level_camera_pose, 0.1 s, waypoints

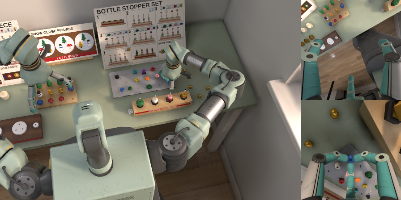R 132 1289 789, 0 100 0, -84 0 -54, 15, tips 0 -16 132, 13 8 132, -13 7 132. L -332 940 540, 0 100 0, 98 0 22, 142, tips 0 82 147, 71 -41 147, -71 -41 147. Base. Camera 1315, 3 88 47, 100 -3 0
R533822447500600500416500446015t500500500i500500500m500500500 L417735385500600500598500522142t500500500i500500500m500500500 B500500500

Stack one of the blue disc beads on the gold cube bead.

R540804435500600500416500446001t500504498i494496496m505497497
